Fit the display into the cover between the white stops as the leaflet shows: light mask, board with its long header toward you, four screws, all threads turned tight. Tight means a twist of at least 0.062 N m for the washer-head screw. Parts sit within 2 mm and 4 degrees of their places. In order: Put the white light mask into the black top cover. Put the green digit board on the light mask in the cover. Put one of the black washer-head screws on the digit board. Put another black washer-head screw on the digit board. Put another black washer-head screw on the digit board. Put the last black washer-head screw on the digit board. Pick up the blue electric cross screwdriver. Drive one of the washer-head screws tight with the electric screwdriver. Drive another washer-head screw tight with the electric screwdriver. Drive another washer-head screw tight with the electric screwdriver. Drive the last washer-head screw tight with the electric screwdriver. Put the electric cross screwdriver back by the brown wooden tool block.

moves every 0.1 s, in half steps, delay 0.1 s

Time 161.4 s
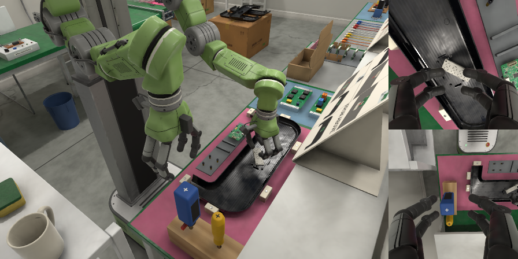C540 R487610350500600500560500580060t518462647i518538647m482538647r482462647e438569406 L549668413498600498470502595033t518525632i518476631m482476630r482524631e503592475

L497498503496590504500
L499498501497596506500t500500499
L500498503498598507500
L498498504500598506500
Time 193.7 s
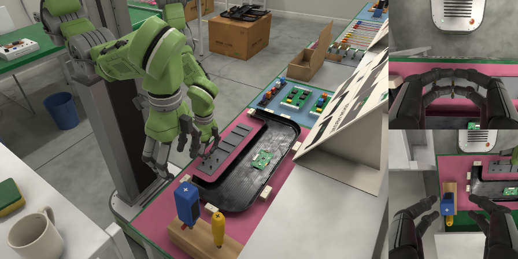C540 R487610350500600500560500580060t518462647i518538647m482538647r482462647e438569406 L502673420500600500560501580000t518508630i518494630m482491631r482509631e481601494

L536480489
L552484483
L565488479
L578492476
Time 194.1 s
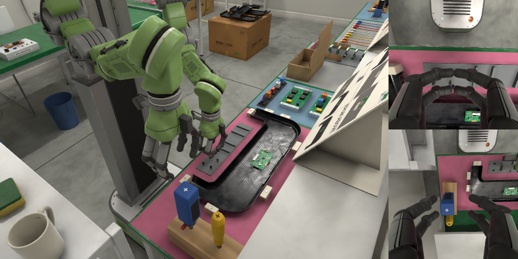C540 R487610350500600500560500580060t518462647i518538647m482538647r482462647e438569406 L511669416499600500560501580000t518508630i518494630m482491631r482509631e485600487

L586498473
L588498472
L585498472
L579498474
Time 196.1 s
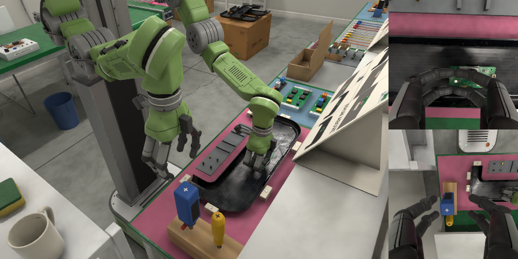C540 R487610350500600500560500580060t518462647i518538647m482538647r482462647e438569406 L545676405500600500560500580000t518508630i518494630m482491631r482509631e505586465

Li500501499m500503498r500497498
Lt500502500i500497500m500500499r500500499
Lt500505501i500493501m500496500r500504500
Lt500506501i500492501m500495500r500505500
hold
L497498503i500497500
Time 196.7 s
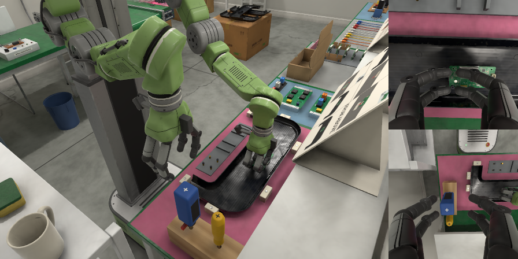C540 R487610350500600500559500580060t518462647i518538647m482538647r482462647e438569406 L546676405500600500560500580010t518513631i518487631m482487631r482513631e506586465

hold
hold
L500496503
L500490503
L494482503
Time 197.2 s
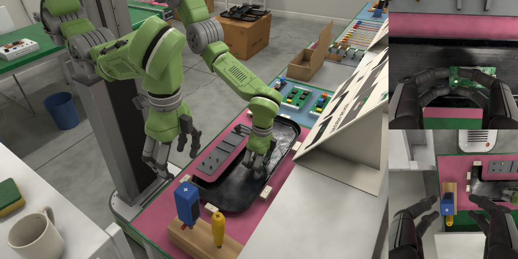C540 R487610350500600500560500580060t518462647i518538647m482538647r482462647e438569406 L545675405500600500560500580012t518514631i518486631m482486631r482514631e505587466

L487476504
L471476507
L451482509
L430488512
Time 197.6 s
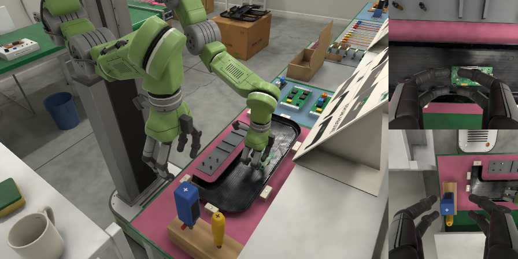C540 R487610350500600500560500580060t518462647i518538647m482538647r482462647e438569406 L541671405500600500560500580012t518514631i518486631m482486631r482514631e500591470

L413494514
L403500515
L399500516
L396500516
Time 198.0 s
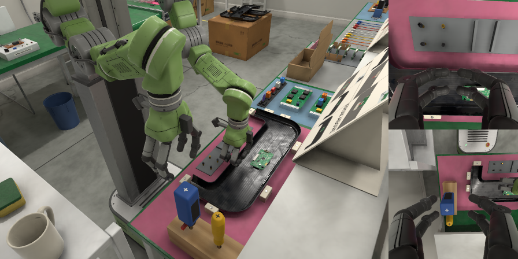C540 R487610350500600500560500580060t518462647i518538647m482538647r482462647e438569406 L522670408500600500559500580012t518514631i518486631m482486631r482514631e489597479

L401500516
L413504514
L427508512
L446514509
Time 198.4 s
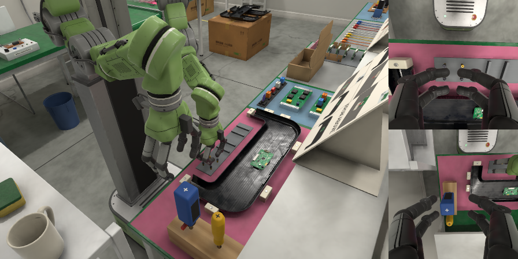C540 R487610350500600500560500580060t518462647i518538647m482538647r482462647e438569406 L502670411500600500560500580012t518514631i518486631m482486631r482514631e482600486

L469520507
L486520502
L496516501
L500512503
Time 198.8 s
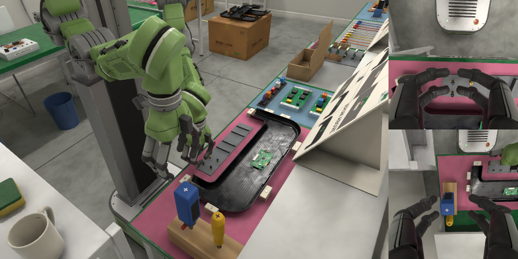C540 R487610350500600500559500580060t518462647i518538647m482538647r482462647e438569406 L496674411500600500559500580012t518514631i518486631m482486631r482514631e481600486

L500506503
hold
hold
hold
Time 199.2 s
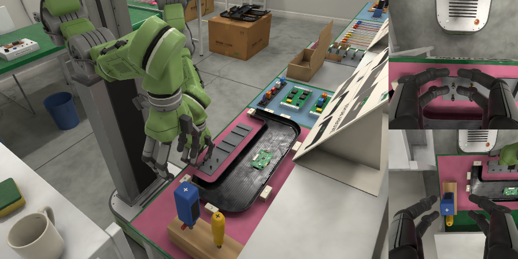C540 R487610350500600500560500580060t518462647i518538647m482538647r482462647e438569406 L496676411500600500560500580012t518514631i518486631m482486631r482514631e481600486

Lt500494500i500505500m500505500r500495500
hold
Li500505500m500505500r500495500
Lt500496500i500505500m500505500r500495500
Lt500496500i500505500m500505500r500495500
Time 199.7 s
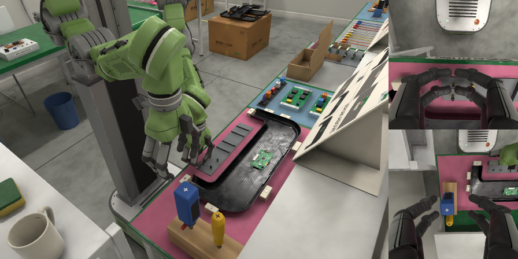C540 R487610350500600500560500580060t518462647i518538647m482538647r482462647e438569406 L496676411500600500560500580001t518508631i518491631m482491631r482509631e481600486

Li500505500m500501500r500499500
Lt500500498i500502498m500504497r500496497
L500502503i500502497
L500498503
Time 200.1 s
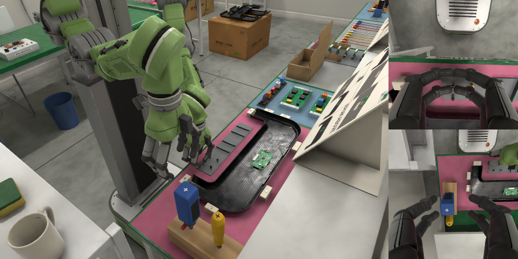C540 R487610350500600500560500580060t518462647i518538647m482538647r482462647e438569406 L496676411500600500560500580000t518507631i518493631m482491631r482509631e481600486

L500494503
L500488503
L500482503
L507478502
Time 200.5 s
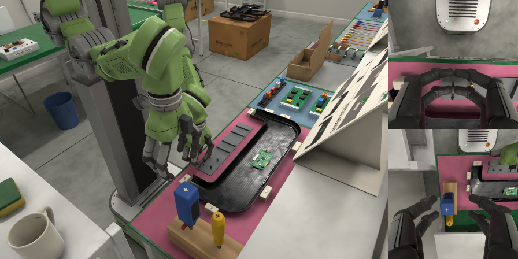C540 R487610350500600500560500580060t518462647i518538647m482538647r482462647e438569406 L496674412500600500559500580000t518507630i518494629m482491631r482509631e481600487

L518478502
L538480506
L556484511
L573490512
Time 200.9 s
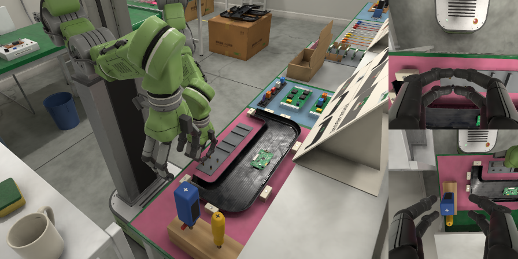C540 R487610350500600500560500580060t518462647i518538647m482538647r482462647e438569406 L502670412500600500560501580000t518507629i518494629m482491631r482509631e483600487

L587494513
L597496515
L604500517
L607500517
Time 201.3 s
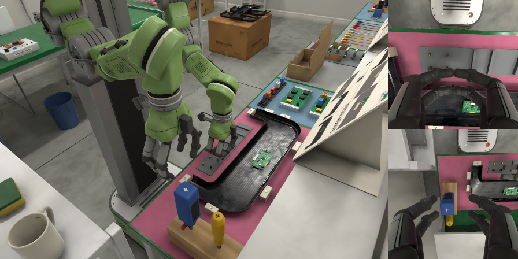C540 R487610350500600500560500580060t518462647i518538647m482538647r482462647e438569406 L522669415499600500560501580000t518507629i518494629m482491631r482509631e490598484

L605498518
L600498515
L590498513
L576500512
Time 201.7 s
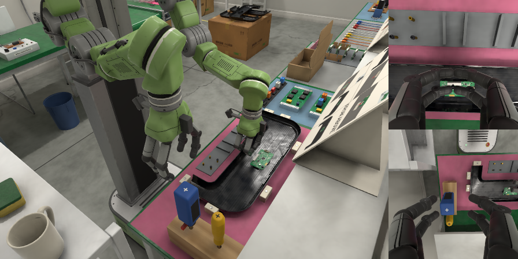C540 R487610350500600500560500580060t518462647i518538647m482538647r482462647e438569406 L544669418499600500560501580000t518507629i518494629m482491631r482509631e500594479

L560502510
L541508509
L521510505
L506512503
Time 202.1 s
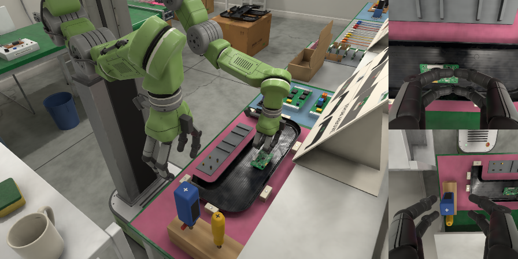C540 R487610350500600500560500580060t518462647i518538647m482538647r482462647e438569406 L556671419499600500560501580000t518507629i518494629m482491631r482509631e506591476

L501512501
L499512501
L499512501
L499510501
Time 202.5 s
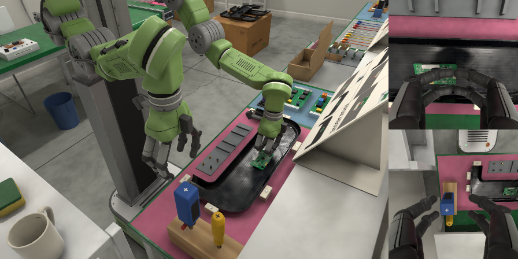C540 R487610350500600500560500580060t518462647i518538647m482538647r482462647e438569406 L556674419499600500560500580000t518507629i518494629m482491631r482509631e507591475

L499508501
hold
L498504504
hold
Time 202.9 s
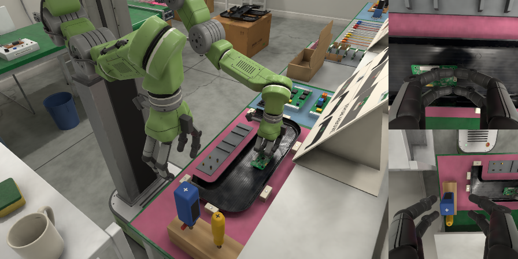C540 R487610350500600500560500580060t518462647i518538647m482538647r482462647e438569406 L556675419500600500560500580000t518507629i518494629m482491631r482509631e507591475

L499500501
L499500501
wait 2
Lt500501500i500501500m500503498r500497498
Lt500503501i500497501m500500499r500500499
Lt500505501i500494501m500496500r500504500
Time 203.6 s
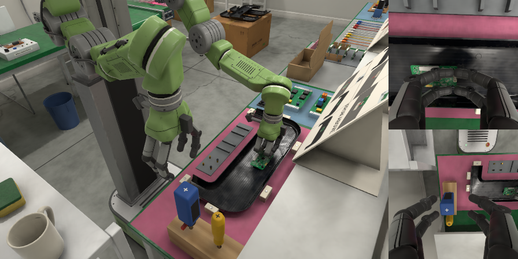C540 R487610350500600500560500580060t518462647i518538647m482538647r482462647e438569406 L556676419500600500560500580000t518508630i518493630m482491631r482509631e507591475

Lt500506501i500493501m500495500r500505500
hold
Lt500502500
hold
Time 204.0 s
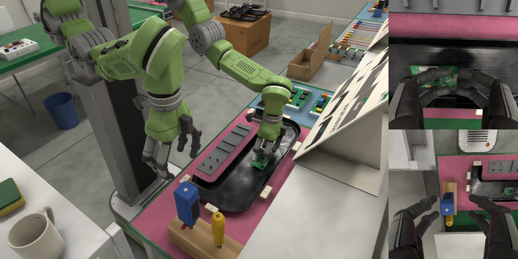C540 R487610350500600500560500580060t518462647i518538647m482538647r482462647e438569406 L556676419500600500560500580011t518514631i518487631m482486631r482514631e507591475

Li500499500
L500494503
L500490503
L496484501
L490478501
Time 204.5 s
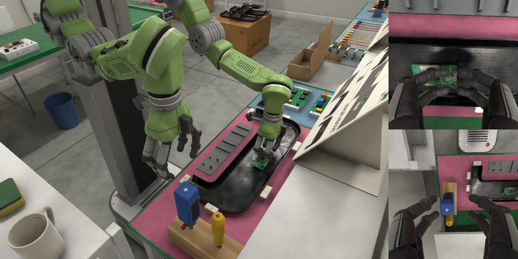C540 R487610350500600500560500580060t518462647i518538647m482538647r482462647e438569406 L556674419500600500560500580012t518514631i518486631m482486631r482514631e507591475

L478476496
L458480492
L440486487
L423494483
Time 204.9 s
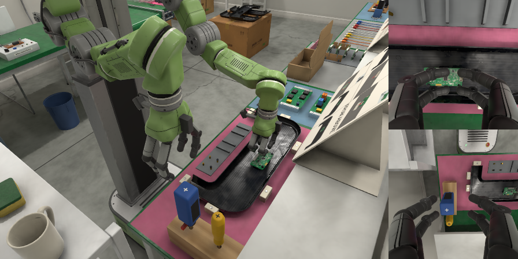C540 R487610350500600500560500580060t518462647i518538647m482538647r482462647e438569406 L548670417500600500560500580012t518514631i518486631m482486631r482514631e501593478

L412498480
L403500480
L400500479
L400500479
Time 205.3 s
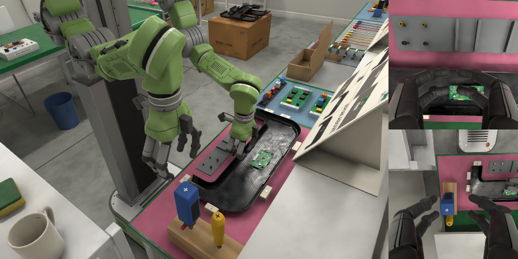C540 R487610350500600500560500580060t518462647i518538647m482538647r482462647e438569406 L528670413500600500560500580012t518514631i518486631m482486631r482514631e492597480

L403500480
L412500480
L424502482
L440510487
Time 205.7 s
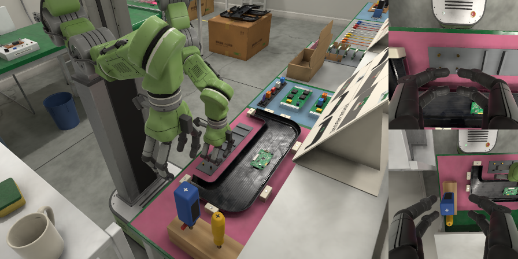C540 R487610350500600500560500580060t518462647i518538647m482538647r482462647e438569406 L509670408500600500559500580012t518514631i518486631m482486631r482514631e485598481

L458516492
L477520499
L490518501
L499514501
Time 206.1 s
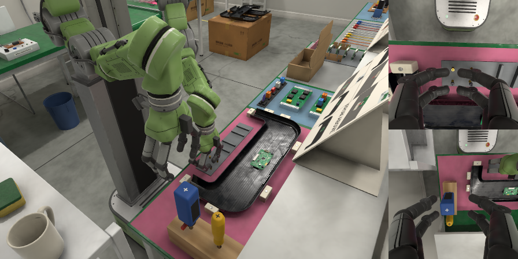C540 R487610350500600500559500580060t518462647i518538647m482538647r482462647e438569406 L503674407500600500559500580012t518514631i518486631m482486631r482514631e484598481

L501510501
hold
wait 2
L500500503t500495500i500505500m500505500r500495500
hold
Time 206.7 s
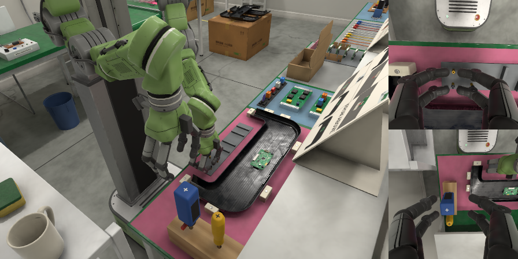C540 R487610350500600500560500580060t518462647i518538647m482538647r482462647e438569406 L503676407500600500560500580012t518514631i518486631m482486631r482514631e484598480

Lt500495500i500505500m500505500r500495500
L499498501t500496500i500505500m500505500r500495500
Lt500497500i500505500m500505500r500495500
Lt500496500i500505500m500500499r500500499
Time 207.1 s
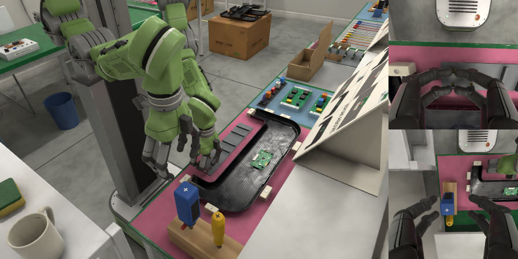C540 R487610350500600500560500580060t518462647i518538647m482538647r482462647e438569406 L503676407500600500560500580000t518508631i518492631m482491631r482509631e484598480

Lt500500499i500502498m500503498r500497498
Lt500500498i500503497m500504497r500496497
L500498503
L500494503t500499499
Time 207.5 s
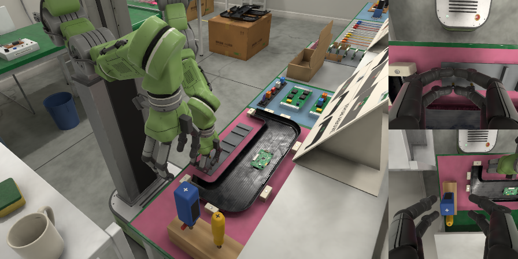C540 R487610350500600500560500580060t518462647i518538647m482538647r482462647e438569406 L503676407500600500560500580000t518508630i518494630m482491631r482509631e484598480

L500488503i500502499
L500480503
L507478502
L520478504
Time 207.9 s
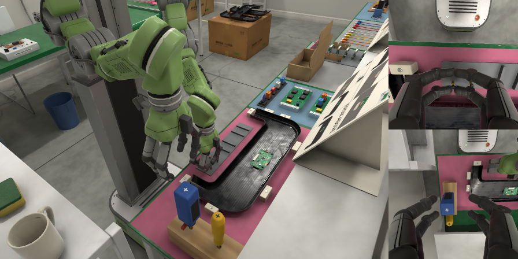C540 R487610350500600500560500580060t518462647i518538647m482538647r482462647e438569406 L503673407500600500560500580000t518507630i518494630m482491631r482509631e484598481

L538480506
L555484507
L570488509
L579494510
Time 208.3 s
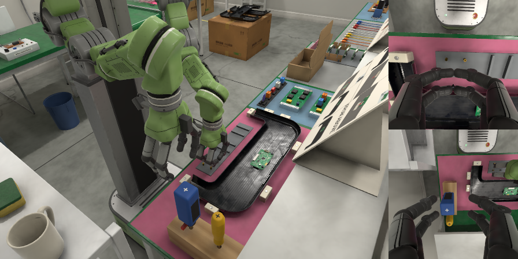C540 R487610350500600500560500580060t518462647i518538647m482538647r482462647e438569406 L512669408499600500560501580000t518507630i518494630m482491631r482509631e488597480

L582498510
L579498510
L572500511
L562504509
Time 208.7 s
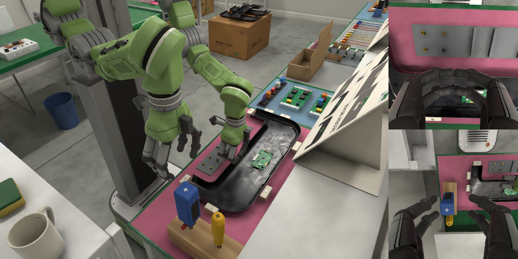C540 R487610350500600500560500580060t518462647i518538647m482538647r482462647e438569406 L530669409499600500560501580000t518507630i518494630m482491631r482509631e495595476

L544506506500500497500
L522510504
L508512503
L501512501
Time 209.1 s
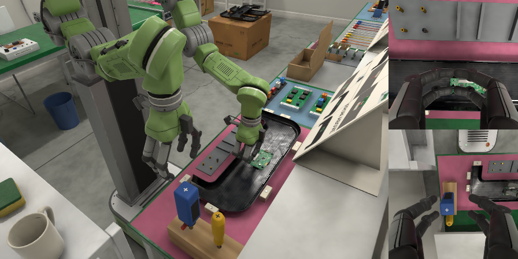C540 R487610350500600500560500580060t518462647i518538647m482538647r482462647e438569406 L538671410500600500560500580000t518507630i518494630m482491631r482509631e498593474

L499512501
L499512501
L500510503
L500508503
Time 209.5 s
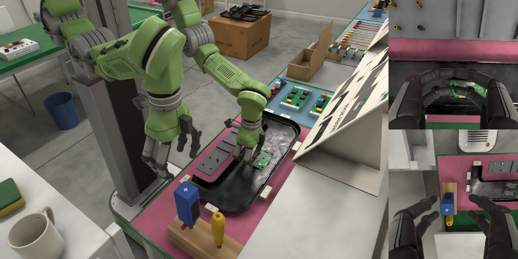C540 R487610350500600500560500580060t518462647i518538647m482538647r482462647e438569406 L538674410500600500560500580000t518507630i518494630m482491631r482509631e498593474

L499506501
L499504501
hold
hold
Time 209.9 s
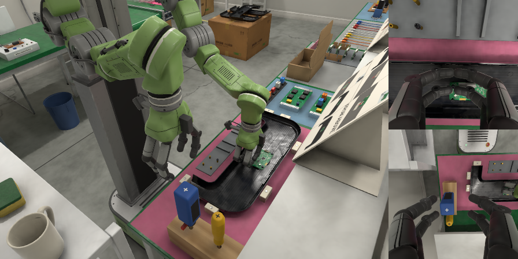C540 R487610350500600500560500580060t518462647i518538647m482538647r482462647e438569406 L538676410500600500560500580000t518507630i518494630m482491631r482509631e499593474

hold
hold
R505498493 Lt500500499i500501499m500503498r500496498
R508498482 Lt500503500i500497500m500500499r500500499
R514502471 L499494501t500505501i500493501m500496500r500503500
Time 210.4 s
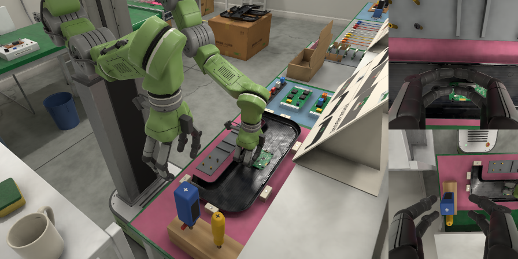C540 R487610348500600500559500580060t518462647i518538647m482538647r482462647e440569404 L538676410500600500560500580000t518508629i518494630m482491631r482509631e499593474

R517506465 L497488503t500506501i500492501m500495500r500505500
R516518470 L493480504
R509532481 L486476505
R503546492 L470478508
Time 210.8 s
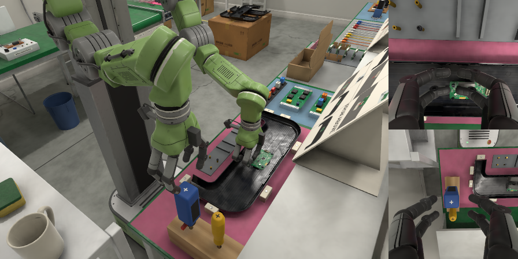C540 R491613341499600501559500580060t518462647i518538647m482538647r482462647e443570398 L537673410500600500560500580011t518514630i518487631m482487631r482514631e497594475

R499556499 L453482510
R497562503 L437490511
R498562504 L427496512
R500560503 L426500513
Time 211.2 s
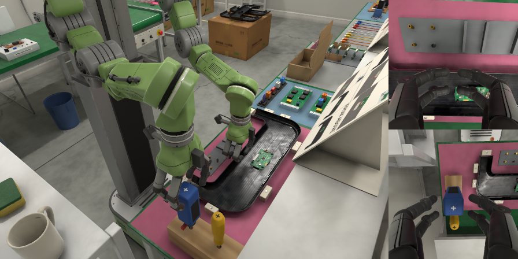C540 R491626340500600501560500580060t518462647i518538647m482538647r482462647e443577399 L526670412501600500560500580012t518514630i518486631m482486631r482514631e490597481

R500558503 L429502513
R500552503 L438508513
R500544503 L450514510
R500534503 L467518508
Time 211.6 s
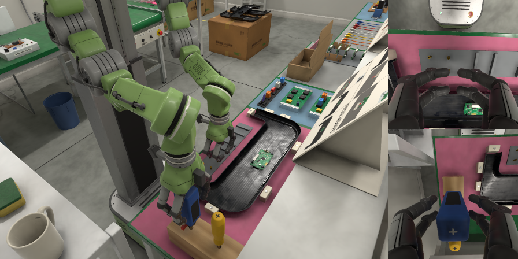C540 R491638341500600501559500580060t518462647i518538647m482538647r482462647e442582400 L512671414501600500560500580012t518514630i518486631m482486631r482514631e485600487

R498526504 L484520503
R497520503 L494518503
R499512501 L499512501
R500504503 L500506503
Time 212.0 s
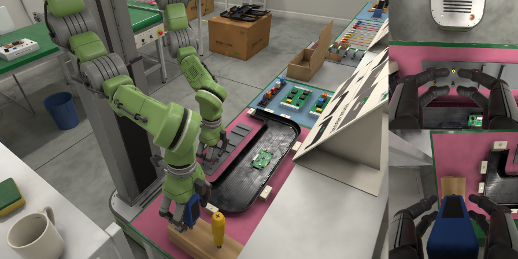C540 R491644341500600501560500580060t518462647i518538647m482538647r482462647e442584400 L509675415500600500560500580012t518514630i518486631m482486631r482514631e484600487

R500500503 L500502503
hold
L500500503
hold
hold
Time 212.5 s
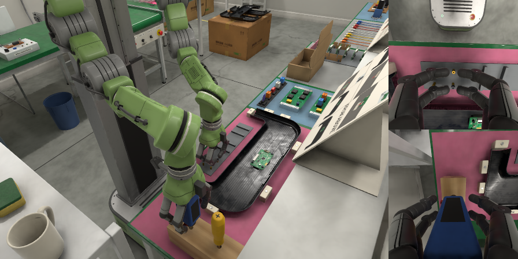C540 R491644341500600500559500580060t518462647i518538647m482538647r482462647e442584400 L509676415500600500560500580012t518514630i518486631m482486631r482514631e484600487

Rt500503500i500497500m500497500r500503500 Lt500496500i500503500m500503500r500497500
R501498501500502500500t500505500i500495500m500495500r500505500 Lt500494500i500505500m500505500r500494500
Rt500505500i500495500m500495500r500505500 Li500505500m500505500
R501498501t500505500i500495500m500495500r500505500 Lt500496500i500505500m500505500r500494500
Rt500505500i500495500m500495500r500505500 L500494503t500497501i500505500m500505500r500494500
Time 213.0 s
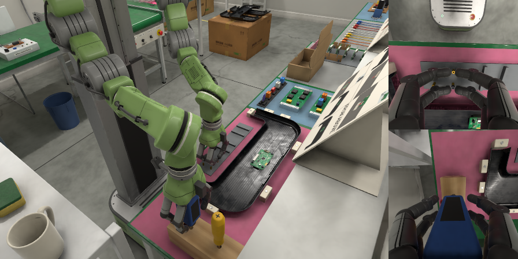C540 R491644340500600500560500580051t518467647i518534647m482534647r482466647e442584400 L509676415500600500560500580002t518509630i518490631m482490631r482509631e484600487

Rt500505500i500495500m500495500r500505500 L500490503t500497500i500505499m500500499r500499499
Rt500505500i500495500m500495500r500505500 L500484503t500501499i500501499m500502498r500498498
Rt500505500i500495500m500495500r500505500 L503478503t500499498i500503497m500505496r500495496
Rt500505500i500495500m500495500r500505500 L515476505t500500499i500502498m500505498
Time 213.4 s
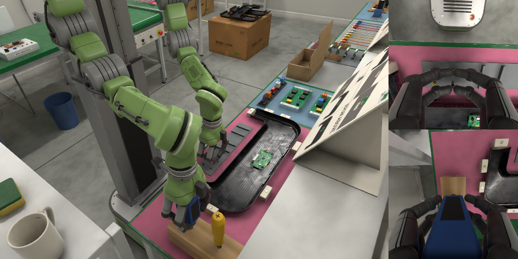C540 R492644340500600500560500580040t518472647i518528647m482529647r482472647e442584400 L509673415500600500560500580000t518507630i518493631m482490631r482509631e484600488

Rt500502499i500498499m500498499r500502499 L531478510t500498499i500503498m500506497r500494497
Rt500511496i500484495m500484495r500516495 L552484515t500499500i500502500m500505498r500495498
Rt500521492i500470488m500470488r500529488 L568488519i500502499
Rt500527489i500462483m500462483r500537483 L581492521
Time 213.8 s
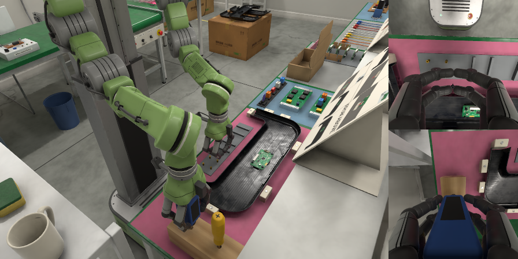C540 R491644340500600501560500580037t518474646i518527646m482527646r482474646e442584400 L517669417500600500560500580000t518507630i518494630m482491631r482508631e487599487

L587496524r500495497
L588498526t500499499
L585500525
L577500522
